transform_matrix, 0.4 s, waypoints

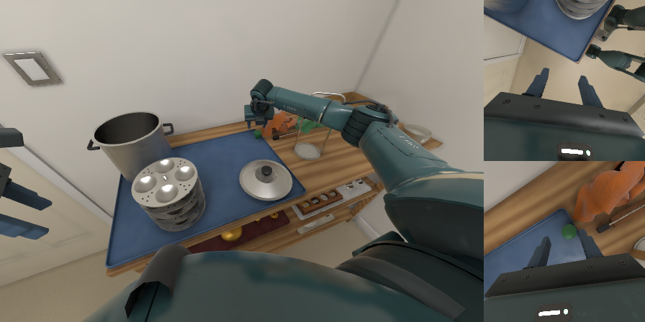R 657 -320 91, 45 -18 -88, -31 -95 4, 56. L 372 268 198, 4 -15 -99, -97 -25 0, 58. Base. Camera 105 -30 480, 66 -26 -70, -37 -93 0
right matrix: 0.839 -0.311 0.447 0.657 -0.257 -0.950 -0.179 -0.320 0.480 0.036 -0.877 0.091; gripper: 0.056
left matrix: 0.248 -0.968 0.037 0.372 -0.957 -0.250 -0.149 0.268 0.154 0.001 -0.988 0.198; gripper: 0.058
base: 0.000 0.000 0.000

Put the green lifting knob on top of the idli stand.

right matrix: 0.776 -0.455 0.437 0.670 -0.392 -0.891 -0.230 -0.337 0.494 0.007 -0.869 0.056
left matrix: 0.247 -0.968 0.037 0.372 -0.957 -0.250 -0.148 0.268 0.152 0.001 -0.988 0.197
